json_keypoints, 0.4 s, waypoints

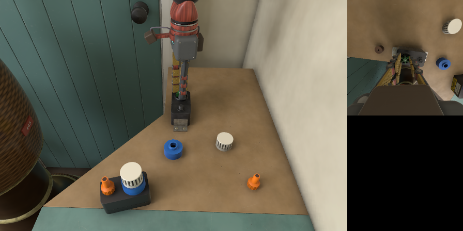R 652 45 79, -1 0 -100, 9 -100 0, 25. Camera 592 -479 498, 5 71 -71, 100 -7 0
{"arm": {"points": [653.5, 45.0, 199.0, 650.3, 66.8, 78.9, 654.4, 22.3, 79.0]}}

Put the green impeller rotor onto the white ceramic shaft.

{"arm": {"points": [653.7, 45.8, 199.1, 649.9, 73.1, 79.0, 655.0, 17.4, 79.2]}}
